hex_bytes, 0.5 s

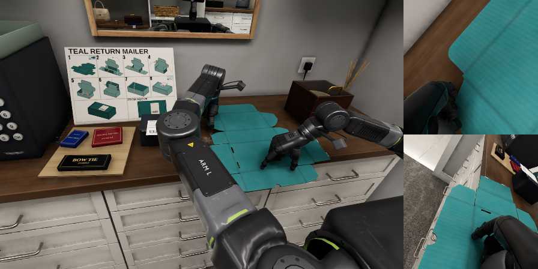R 283 474 505, -2 100 1, -100 -2 -1, 61, tips 15 -5 124, 16 99 126, 6 43 74, -10 40 66, -21 39 60. L 66 456 710, 1 95 -30, 1 -30 -95, 39, tips 15 -11 114, 14 -86 114, 6 -43 74, -10 -40 66, -21 -39 59. Base. Camera 485, 3 58 82, 100 -6 0

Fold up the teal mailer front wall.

6A776B7017F843A7FC5DE80080080080080080080080080080080080080080080080D8257D48117FA7FE9DB80080080080681B7FD800800800800800800800800800800800800
